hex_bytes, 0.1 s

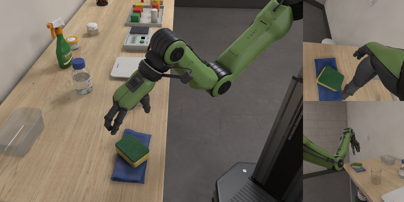R -61 486 510, -14 98 16, -77 0 -63, 96, tips 15 -13 123, 24 106 124, 7 106 125, -10 40 66. Camera 1551, 0 64 77, 100 1 0

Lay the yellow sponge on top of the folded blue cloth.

800800800800800800000800800800800800800800800800800800800
